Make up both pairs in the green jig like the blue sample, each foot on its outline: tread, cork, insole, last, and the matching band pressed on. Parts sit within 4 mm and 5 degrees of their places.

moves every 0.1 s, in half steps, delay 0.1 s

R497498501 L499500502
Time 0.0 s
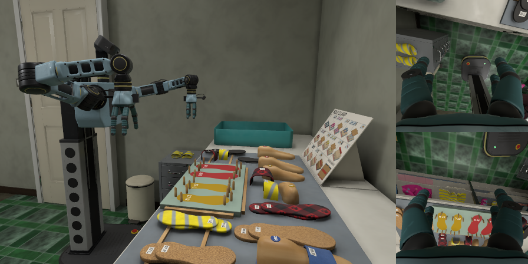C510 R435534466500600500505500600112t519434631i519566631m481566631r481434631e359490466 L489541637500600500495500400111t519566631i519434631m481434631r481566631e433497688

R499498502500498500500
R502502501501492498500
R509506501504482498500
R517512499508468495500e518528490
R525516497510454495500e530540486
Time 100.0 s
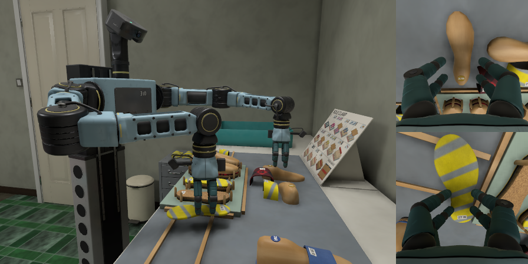C510 R504574401500600500488500599033t518474631i519524631m481523631r481476631e430520377 L580570485500600500476500403056t519537631i519464631m481464631r481536631e526510540

R491480544500380500500
R490480546500380500500
R490480546500380500500
R491480544500380500500
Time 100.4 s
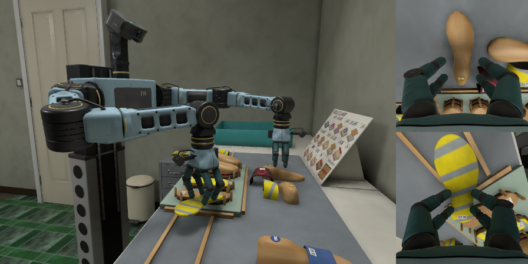C510 R503570408500600500428500569033t518474631i519524631m481523631r481476631e432518377 L580570485500600500476500403056t519537631i519464631m481464631r481536631e526510540

R491480544500380500500
R489482545500380500500
R489480545500380500500
R490480543500380500500e516486508
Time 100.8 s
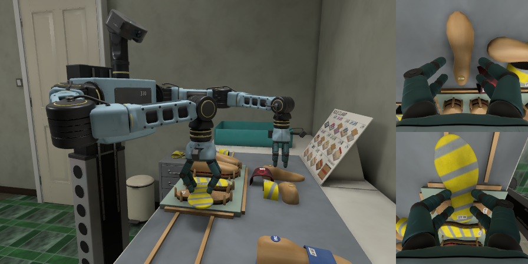C510 R501567416500600500400500508033t518474631i519524631m481523631r481476631e434517378 L580570485500600500476500403056t519537631i519464631m481464631r481536631e526510540

R491480544500378500500e518486509
R491482544500378500500e518486509
R491482544501380498500
R491482541501388498500
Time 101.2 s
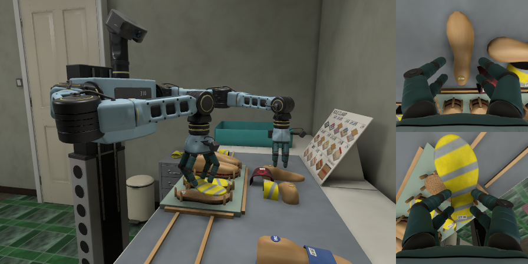C510 R500564423500600500419500442033t518474631i519524631m481523631r481476631e437514380 L580570485500600500476500403056t519537631i519464631m481464631r481536631e526510540

R491488537501398498500
R493502531500420500500
R494516522500440500500
R496524514500466500500
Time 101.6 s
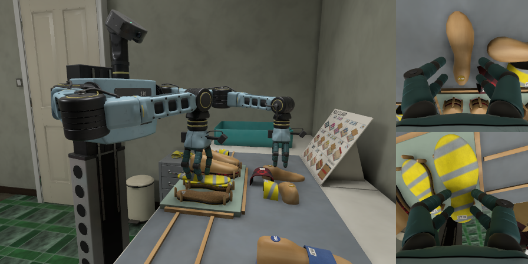C510 R499563429500600500462500408033t518474631i519524631m481523631r481476631e439513381 L580570485500600500476500403056t519537631i519464631m481464631r481536631e526510540

R497524505
R497518501
hold
R497504501
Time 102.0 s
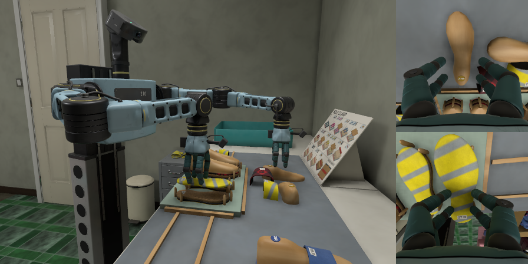C510 R499567430500600500472500404033t518474631i519524631m481523631r481476631e440515381 L580570485500600500476500403056t519537631i519464631m481464631r481536631e526510540

hold
hold
hold
R497512498498498499500 L497522501
R498524496 L497544501
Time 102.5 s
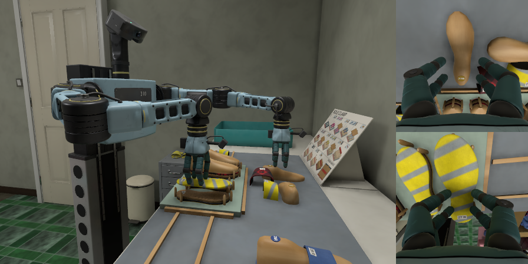C510 R499567430500600500471500404033t518474631i519524631m481523631r481476631e440515381 L580570485500600500476500403056t519537631i519464631m481464631r481536631e526510540

R498534496 L497564501
R498536499 L498566499
R497532501 L497554501
R497526501 L497536501t500494500i500506500m500506500r500494500
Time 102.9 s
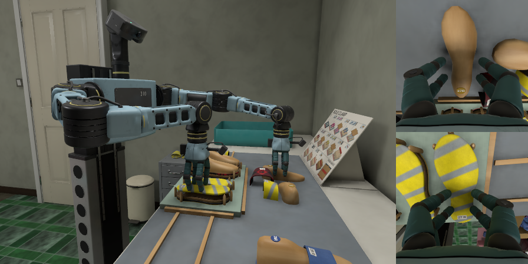C510 R499572430500600500472500404033t518474631i519524631m481523631r481476631e439517381 L580580485500600500476500403056t519537631i519464631m481464631r481536631e526514539

R497516501 L497518501t500488500i500512500m500512500r500488500
Rt500520493i500470487 L497508501t500488500i500512500m500512500r500488500
Rt500514496i500477492m500478492r500523492 Lt500488500i500512500m500512500r500488500
R498496499500498500500t500504499i500494498m500494498r500507498 Lt500496499i500507498m500506498r500495499
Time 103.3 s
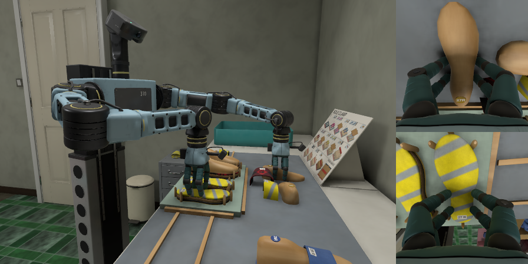C510 R499575430500600500472500404033t518474630i519524631m481523631r481476631e439519382 L580584485500600500476500403043t519529631i519470632m481470632r481528631e526516538

R501482494500496500500t500496500i500505500m500506500r500495500 L497502501t500488497i500521494m500520494r500483495
R505462484500490500500t500495500i500507500m500508500r500493500 L497500501t500481493i500532487m500531488r500472489
R516444456500478500500t501494501i500509501m500509501r500491501 L497482501t500479493i500534487m500533487r500469488
R529434424500460500500i500505501m500505501r500495501 L496458500i500533487r500470488
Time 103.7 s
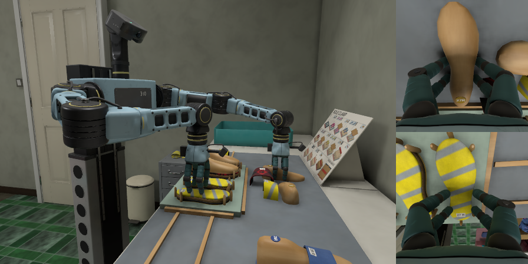C510 R499572428500600500476500403040t518471630i519528631m481528631r481472631e439518381 L580584485500600500476500403040t519528631i519471631m481472631r481527631e526516538

R541436389500444500500t500499500m500502500r500498500 L492420497
R548444365498430499500t500495500i500506500m500506500r500494500 L483392489
R553450349498424499500i500505500e493482496 L456378473e502442508
R556456344498420499500e510472504 L426380452
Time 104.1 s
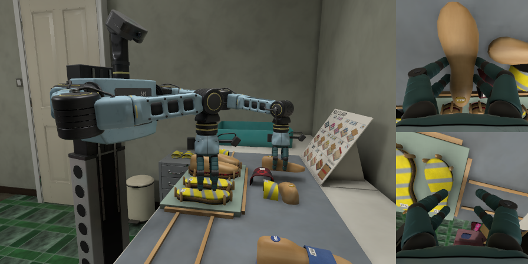C510 R507562410500600500508500400050t519467631i519533631m481533631r481467631e437513379 L579571484500600500476500403040t519528631i519471631m481472631r481527631e526512540

R557456343498418499500t500498500r500498500 L395404430
R556458344498418499500 L375434418
R551462360497426498500 L362464407
R544468379497438498500 L357484404
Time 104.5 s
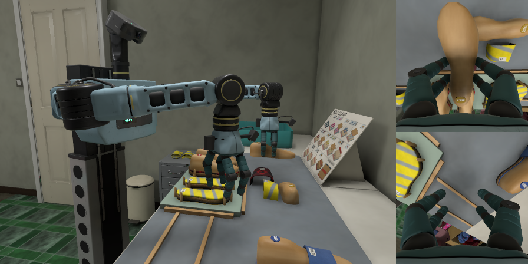C510 R516555384499600501551501414056t519464631i519536631m481536631r481464631e439508381 L563557473501600500476500403040t519528631i519471631m481472631r481527631e526504541

R531476411497454498500 L354498402
R519482439497468498500 L354504402
R509490466497480498500 L352508401
L354510402e483498414
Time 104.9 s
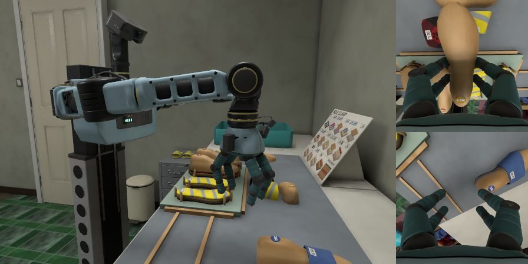C510 R522551369500600501572501430056t519464631i519536631m481536631r481464631e447505387 L540556457501600500476501403040t519528631i519471631m481472631r481527631e525503534

L354510402
L355510403
L363512410
L376514419
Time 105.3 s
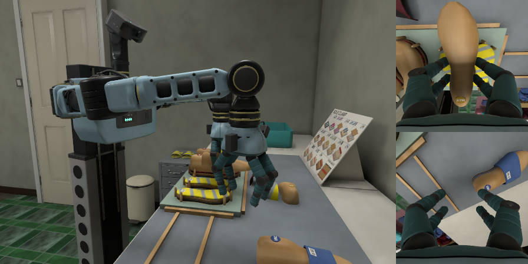C510 R522551368500600500574500432056t519464631i519536631m481536631r481464631e448504388 L516558440500600501476501403040t519528631i519471631m481472631r481527631e522502519

L402522437
L430530457
L460530477
L482526491
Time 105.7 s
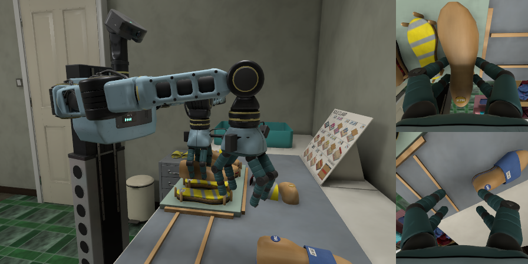C510 R522551368501600500574500432056t519464631i519536631m481536631r481464631e448504388 L500563430500600501476501403040t519528631i519471631m481472631r481527631e516504505

L494516499
L499510502
hold
hold
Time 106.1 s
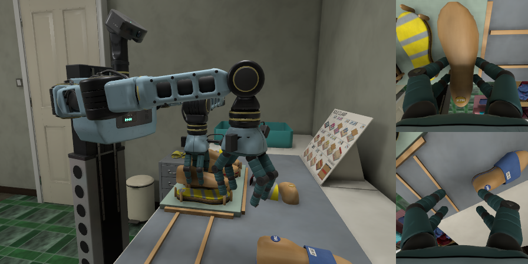C510 R522551368501600500574499432056t519464631i519536631m481536631r481464631e448504388 L499566429500600500476500403040t519528631i519471631m481472631r481527631e515506504

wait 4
R499498506 L501498506
hold
hold
L500498504
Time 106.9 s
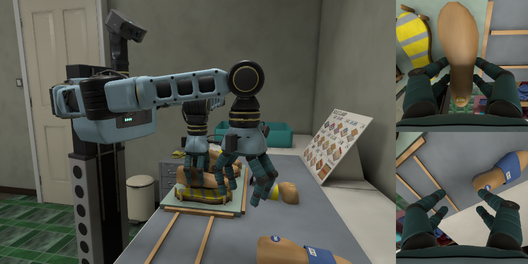C510 R522551368501600500574500432056t519464631i519536631m481536631r481464631e448504388 L499566429500600500476500403040t519528631i519471631m481472631r481527631e515506504

hold
hold
L498510503
L497522505
L494530506500502500500
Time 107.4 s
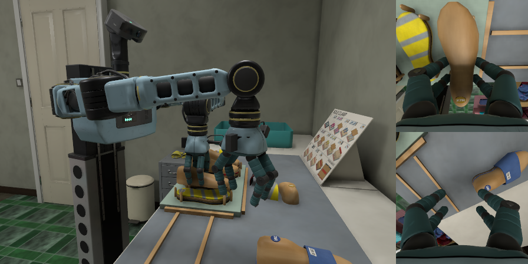C510 R522551368501600500574499432056t519464631i519536631m481536631r481464631e448504388 L499567429500600500476500403040t519528631i519471631m481472631r481527631e515506504

L494530506
L495528504
L498524503499500502500
L500516504
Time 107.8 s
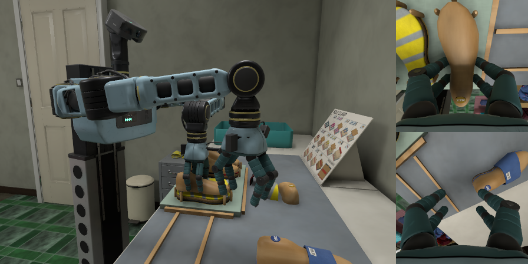C510 R522551368501600500574500432056t519464631i519536631m481536631r481464631e448504388 L499572430500600500475500403040t519528631i519471631m481472631r481527631e515509504

L501508503t500484496i500525492m500525492r500477493
L498502503500500500500t500495499i500509498m500509498r500492498
L498494503t500501500i500499500m500499500r500501500
L498478503t500503500i500497500m500497500r500503500
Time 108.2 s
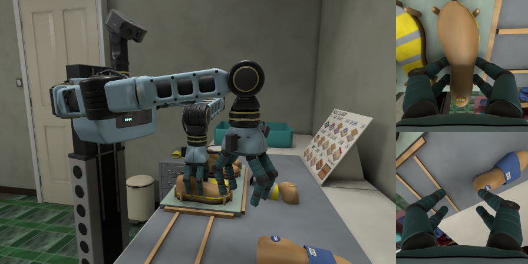C510 R522551368501600500574499432056t519464631i519536631m481536631r481464631e448504388 L499574430499600500475500403041t519528631i519471631m481471631r481527631e515510504

L499456502t500504500i500496500m500496500r500504500
L501420503
L504394509t500502500r500503500
L516380536500502500500
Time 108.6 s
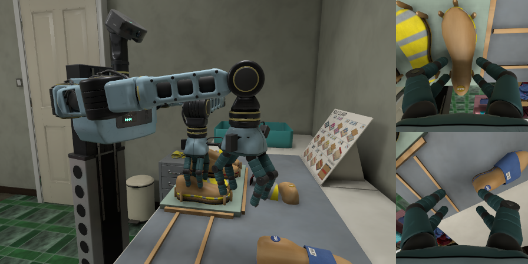C510 R522551368501600500574500432056t519464631i519536631m481536631r481464631e448504388 L499565430499600500475500403049t519533631i519467631m481467631r481531631e515507505

L531386571t500506500i500494500m500494500r500507500
L553416608500504500500t500512500i500488500m500488500r500513500
L565450634502506501500
L573480649502508501500
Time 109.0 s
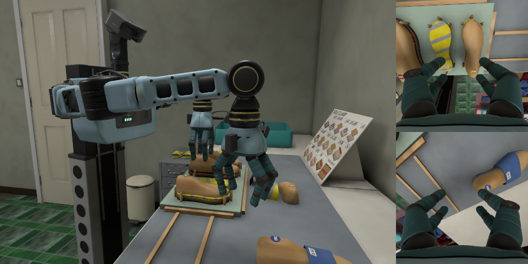C510 R522551368501600500574500432056t519464631i519536631m481536631r481464631e448504388 L505548441500600499474499404064t519540631i519460631m481461631r481539631e520499514

L574498654
L573508656503506499500
L573512656503506499500
L573514656503508499500e486512651
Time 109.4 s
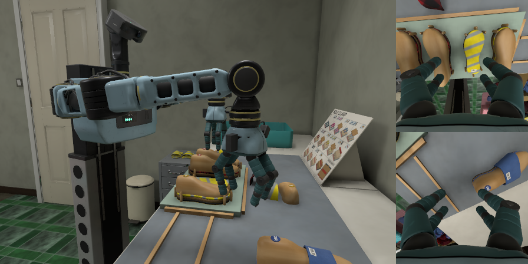C510 R523551368501600500574500432056t519464631i519536631m481536631r481464631e448504388 L517548466500600499470499405073t519545631i519455631m481456631r481544631e526499539

L575514657502508501500
L575514657502508501500
L574512654
L574514654503506499500
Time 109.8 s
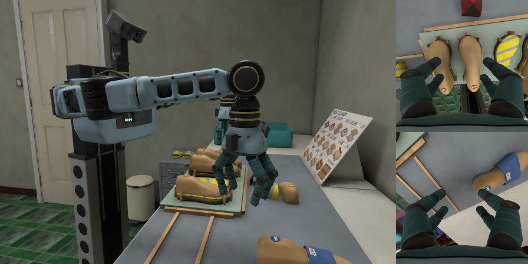C510 R523551368501600500574499432056t519464631i519536631m481536631r481464631e448504388 L530550491500600499466499406073t519545631i519455631m481455631r481545631e522502565

L574512654503506499500
L573514656503508499500
L573512656503508499500
L573514656503506499500
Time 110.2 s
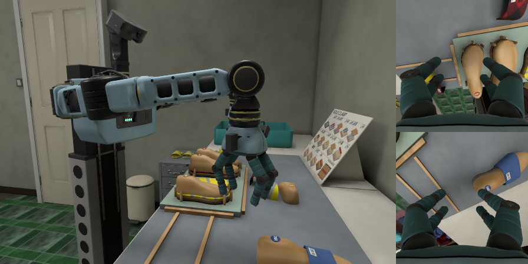C510 R523551369501600500574499432056t519464631i519536631m481536631r481464631e448504388 L542552516499600499462499407073t519545631i519455631m481455631r481545631e512505584

L572512653503506499500
L566512640503506499500
L556510619503506499500
L541508589
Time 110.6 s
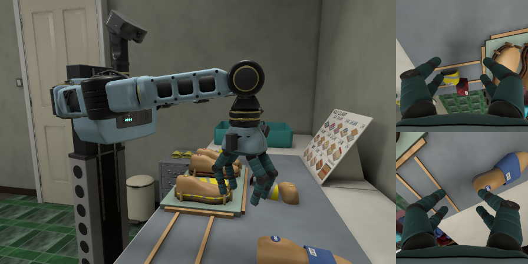C510 R523551369501600500574499432056t519464631i519536631m481536631r481464631e448504388 L554554540499600499459499409073t519545631i519455631m481455631r481545631e502507594

L528506562
L515502537
L506500518
hold
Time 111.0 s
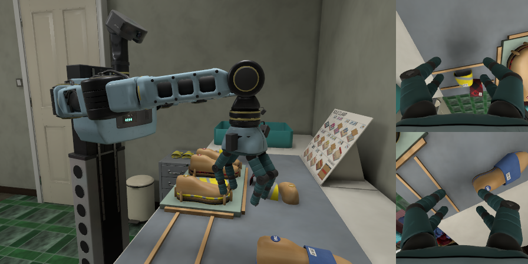C510 R523551369500600500574499432056t519464631i519536631m481536631r481464631e448504388 L559554550499600500458499409073t519545631i519455631m481455631r481545631e499508597

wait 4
L497498498
L496498495
hold
hold
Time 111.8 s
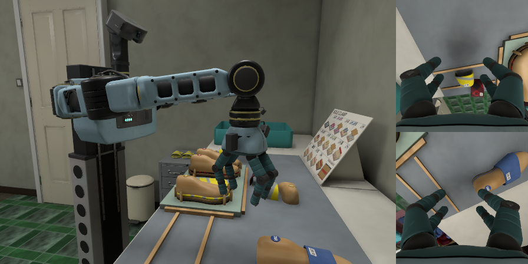C510 R523551369500600500574499432056t519464631i519536631m481536631r481464631e448504388 L559555550499600500458500409073t519545631i519455631m481455631r481545631e499508597

hold
hold
B500497504
B502488516
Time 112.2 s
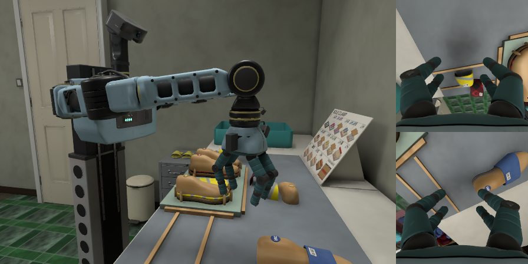C510 R523551369500600500574499432056t519464631i519536631m481536631r481464631e448504388 L559555550499600500458500409073t519545631i519455631m481455631r481545631e499508597

B504476533
B507464549
B508456559
B509454562
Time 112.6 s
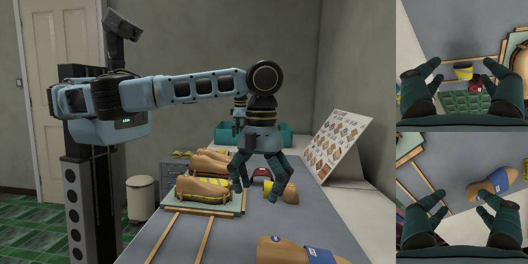C510 R533551370501600500581499441056t519464631i519536631m481536631r481464631e455504382 L549555555499600500468500405073t519545631i519455631m481455631r481545631e487508595

B508458558
B506467547
B504479530
B502491512
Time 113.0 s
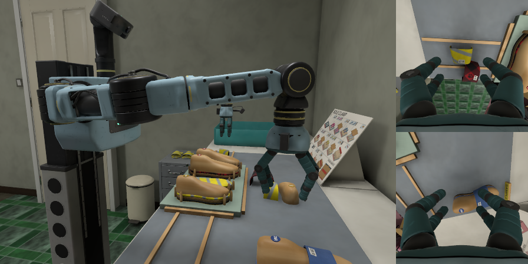C510 R547551374500600500589500455056t519464631i519536631m481536631r481464631e469504374 L534554558499600500483500401073t519545631i519455631m481455631r481545631e465508588

hold
hold
hold
hold
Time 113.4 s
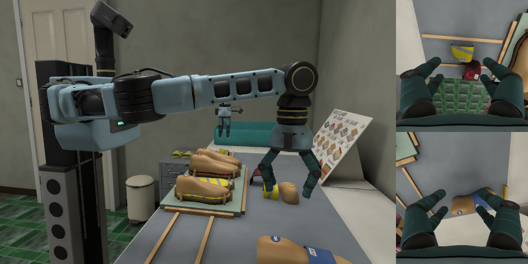C510 R548551375501600500589499455056t519464631i519536631m481536631r481464631e471504373 L533555559499600500484500401073t519545631i519455631m481455631r481545631e462508587

hold
hold
hold
hold
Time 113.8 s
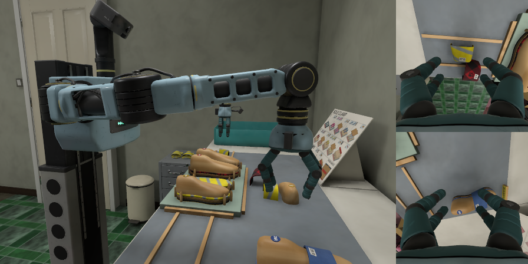C510 R548551374501600500589499455056t519464631i519536631m481536631r481464631e471504373 L533555559499600500484500401073t519545631i519455631m481455631r481545631e462508587

hold
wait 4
L498524499t500504500i500496500m500496500r500504500
L497554498
L497592498
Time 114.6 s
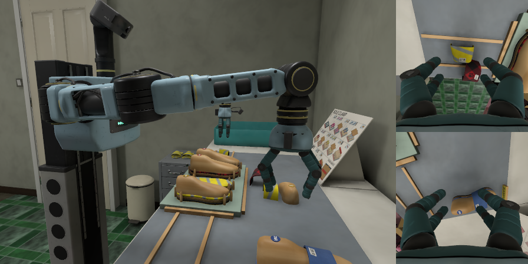C510 R548551375501600500589499455056t519464631i519536631m481536631r481464631e471504373 L533557559499600500484500401076t519546631i519454631m481454631r481546631e462508587

L497614498
L497612498
L496596500499500497500
L497566498
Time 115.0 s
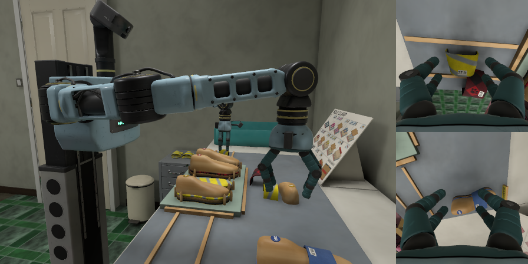C510 R548551375501600500589499455056t519464631i519536631m481536631r481464631e471504373 L533574559499600500484500401080t519548631i519452631m481452631r481548631e462510587

L497540498t500493500i500506500m500506500r500494500
L498520499t500487500i500512500m500512500r500488500
L498508499t500487500i500512500r500488500
Lt500496501i500501500m500511500r500488500
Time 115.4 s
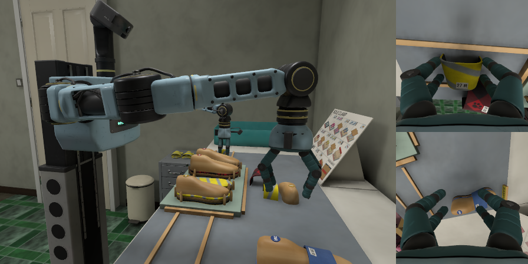C510 R548551375501600500589499455056t519464631i519536631m481536631r481464631e471504373 L533581559500600500484500401069t519542631i519456631m481458631r481542631e463511587

Lt500501500i500499500m500511500r500489500
L497502501t500491500i500514500m500511499r500489499
L497498501t500481497i500529496m500523495r500477495
L497482501t500474495i500539492m500533491r500467491
L498460499
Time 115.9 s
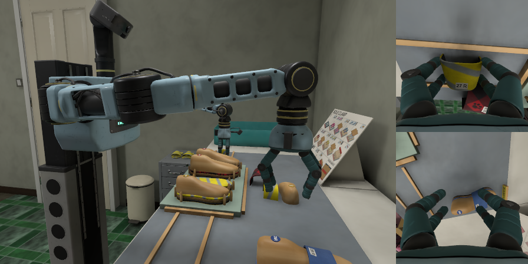C510 R548551375501600500589499455056t519464631i519536631m481536631r481464631e471504373 L533581559500600500484500401067t519540631i519457631m481463631r481537631e463511587

L497424493m500533491
L495394485t500477496
L489380458
L482382423501502503500
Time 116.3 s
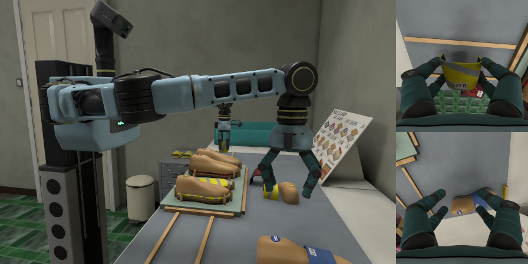C510 R548551375501600500589499455056t519464631i519536631m481536631r481464631e471504373 L533569558501600500484500401066t519539631i519457631m481463631r481536631e462509587

L475402388
L471426364501502506500
Re501500506 L466454350501502506500e572488464
L463474343501504506500
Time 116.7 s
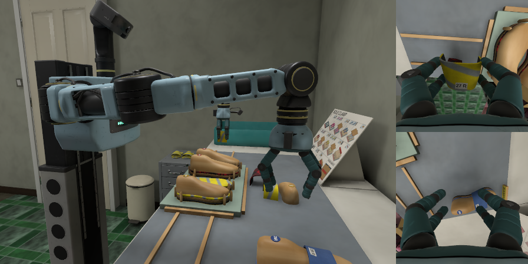C510 R548551375501600500589499455056t519464631i519536631m481536631r481464631e471504373 L530555543500600500484500401066t519539631i519457631m481463631r481536631e467508585

L462488340
L462496338500504504500
L462500338500502504500
L461502335500502504500
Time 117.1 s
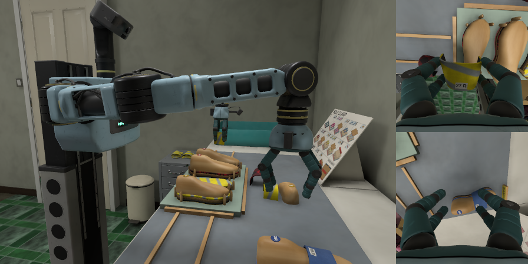C510 R548551375501600500589499455056t519464631i519536631m481536631r481464631e471504373 L524552514497600502481501402066t519539631i519457631m481463631r481536631e480506577

L463504336500502504500
L463504336500504504500
L460504336e576496370
L460502336498504503500e563494367
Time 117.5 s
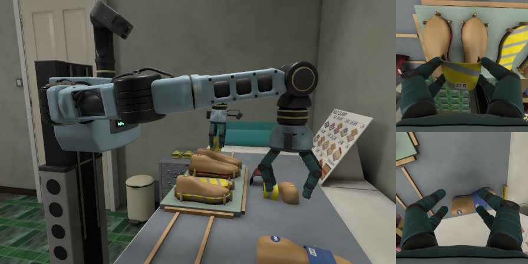C510 R548551374501600500589499455056t519464631i519536631m481536631r481464631e471504373 L518552487495600503480502402066t519539631i519457631m481463631r481536631e495506561

L460504336498502503500e551492360
L462504338498502503500
L462504338500502504500
L462504338
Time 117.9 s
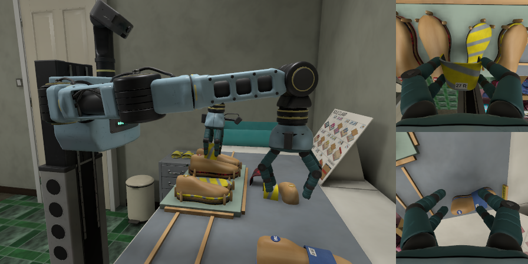C510 R548551374501600500589499455056t519464631i519536631m481536631r481464631e471504372 L512553461492600503478501402066t519539631i519457631m481463631r481536631e504505538

L464504346499504502500
L466508361
L471518391497502501500
L478528421
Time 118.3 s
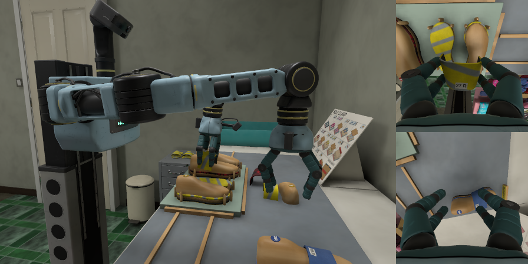C510 R548551374501600500589499455056t519464631i519536631m481536631r481464631e471504372 L507554436491599504476502403066t519539631i519457631m481463631r481536631e505504513

L488530455497500501500
L494528480
L496520495
hold
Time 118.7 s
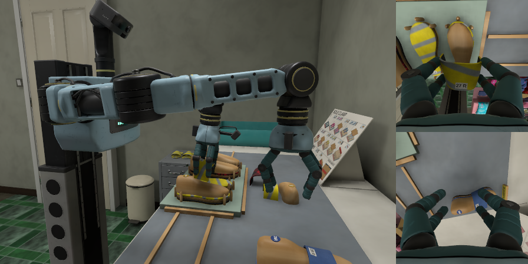C510 R548551374501600500589499455056t519464631i519536631m481536631r481464631e471504372 L505558428490599504476501403066t519539631i519457631m481463631r481536631e503506503

hold
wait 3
L498500503
L499500506
hold
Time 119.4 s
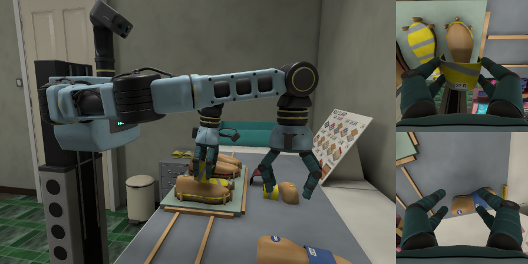C510 R548551374501600500589500455056t519464631i519536631m481536631r481464631e471504372 L505559428490599503476501403066t519539631i519457631m481463631r481536631e503507503

hold
L500500504
hold
hold
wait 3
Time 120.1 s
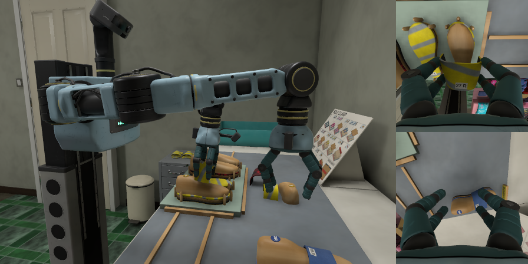C510 R548551374501600500589499455056t519464631i519536631m481536631r481464631e471504372 L505560429490599503476501403066t519539631i519457631m481463631r481536631e503507503

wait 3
L494518501501500503500
L492538502500500504500
L491554504500500507500
L491556504499500506500
L493550503500500504500
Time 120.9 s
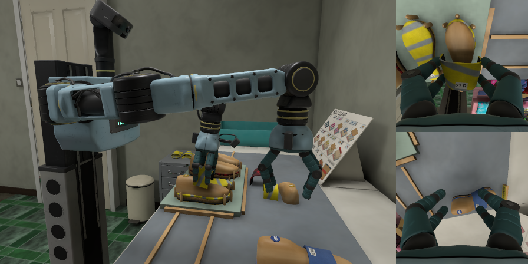C510 R548551374501600500589499455056t519464631i519536631m481536631r481464631e471504372 L504565429488599503476500403066t519539631i519457631m481463631r481536631e503510503

L493540503
L502526501498500496500
L507516500496498491500
L516510501496494488500
